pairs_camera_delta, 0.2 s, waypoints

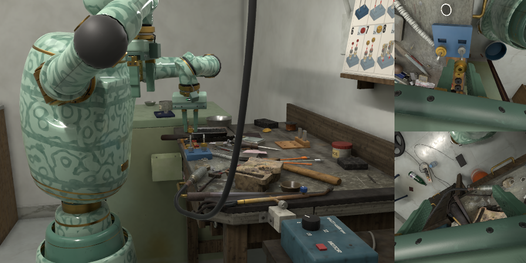R -134 -105 975, 2 98 22, 17 -22 96, 110. L -22 -12 1314, 3 93 36, -100 1 4, 22. Base. Camera 376, -2 -98 -22

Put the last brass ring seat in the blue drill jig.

R: position x=+0 y=+0 z=+0 | L: position x=-2 y=+3 z=+1 rotation rx=-0.1 ry=+0.0 rz=+0.1 grip=-7 | base forward=+0 left=+0 turn_left=+0.0
